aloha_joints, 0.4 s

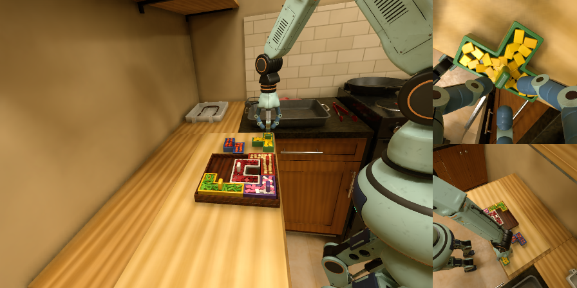R joints 26 24 113 5 37 44, 392 -195 96, 0 0 -100, 27 -96 0, 30, tips 0 -23 147, 20 11 147, -20 11 146. Torso joints 291. Base. Camera 191 582 439, 46 -76 -46, -88 -46 -11
[0.452, 0.417, 1.978, 0.092, 0.643, 0.773, 0.21, 0.000, -0.023, 0.147, 0.020, 0.011, 0.147, -0.020, 0.011, 0.146, 0.291, 0.000, 0.000, 0.000]

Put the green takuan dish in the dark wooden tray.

[0.453, 0.471, 1.985, 0.100, 0.582, 0.761, 0.18, 0.000, -0.019, 0.147, 0.016, 0.009, 0.147, -0.016, 0.009, 0.146, 0.291, 0.000, 0.000, 0.000]
